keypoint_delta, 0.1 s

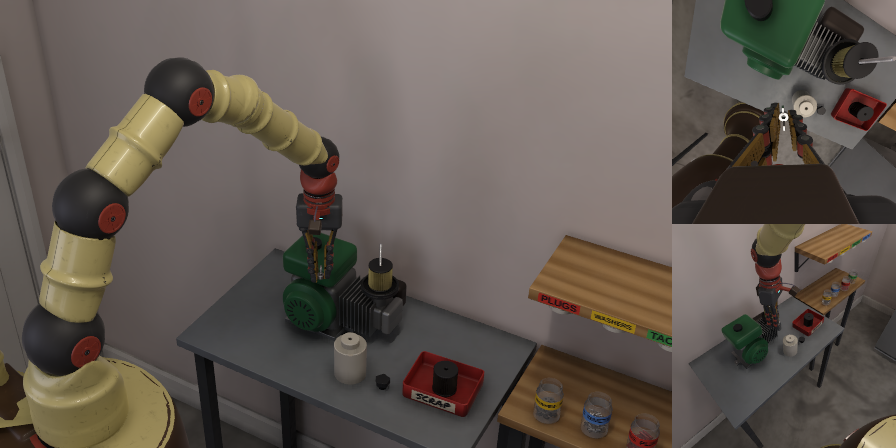R -43 1220 1585, 0 100 0, 100 0 -5, 13. Camera 1483, -1 57 82, 100 1 0

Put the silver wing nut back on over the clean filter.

R519470511509499487492499512
